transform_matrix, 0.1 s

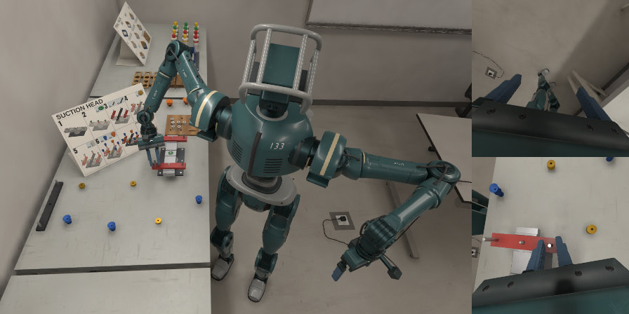R 99 -463 944, 35 37 -86, 73 -68 0, 22. L 262 402 1090, 0 0 -100, 77 -64 0, 110. Base. Camera 802 202 1970, -64 -26 -72, -44 89 7
right matrix: 0.585 0.733 0.347 0.099 0.634 -0.680 0.368 -0.463 0.506 0.005 -0.862 0.944; gripper: 0.022
left matrix: 0.641 0.767 0.004 0.262 0.767 -0.641 0.000 0.402 0.003 0.003 -1.000 1.090; gripper: 0.110
base: 0.000 0.000 0.000

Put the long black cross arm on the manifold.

right matrix: 0.585 0.733 0.347 0.098 0.634 -0.680 0.368 -0.463 0.506 0.005 -0.862 0.954
